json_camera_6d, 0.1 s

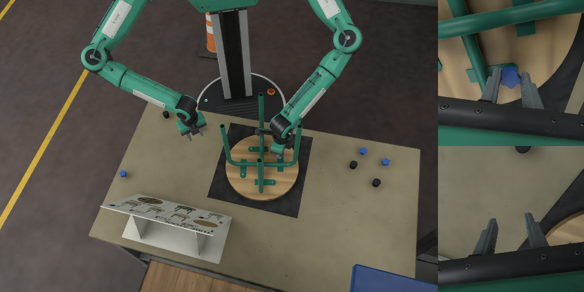R -100 -44 1548, 12 48 87, 91 -41 10, 42. L 259 27 1538, 12 49 87, 41 -82 40, 30. Base. Camera 1431, -12 -48 -87
{"right": {"position": [-0.100, -0.044, 1.548], "rotation": [-0.408, -0.774, 0.484, 0.905, -0.412, 0.104], "gripper": 0.042}, "left": {"position": [0.259, 0.027, 1.538], "rotation": [-0.903, -0.309, 0.298, 0.413, -0.818, 0.401], "gripper": 0.030}, "base": [0.000, 0.000, 0.000]}

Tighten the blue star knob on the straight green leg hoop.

{"right": {"position": [-0.100, -0.044, 1.548], "rotation": [-0.408, -0.774, 0.484, 0.905, -0.412, 0.105], "gripper": 0.042}, "left": {"position": [0.260, 0.027, 1.541], "rotation": [-0.905, -0.300, 0.302, 0.406, -0.823, 0.399], "gripper": 0.042}, "base": [0.000, 0.000, 0.000]}
